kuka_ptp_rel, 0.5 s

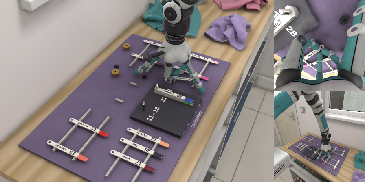R joints 16 52 106 0 22 74, 531 -137 14, 0 0 -100, 0 -100 0, 12, tips 0 -13 133, 113 -37 129, 7 11 133, -9 13 131, -112 -36 130. Torso joints 753. Base. Camera 301 686 713, 30 -68 -67, -92 -40 1

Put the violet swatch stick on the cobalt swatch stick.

PTP_REL {A1 0.29, A2 -4.72, A3 1.99, A4 3.33, A5 3.37, A6 -2.33}
GRIP(0.0)
SET_thumb({thumb_x 0.0, thumb_y 0.1, thumb_z 1.1})
SET_index({index_x -8.1, index_y 2.7, index_z 6.6})
SET_little({little_x 7.8, little_y 2.3, little_z 5.8})
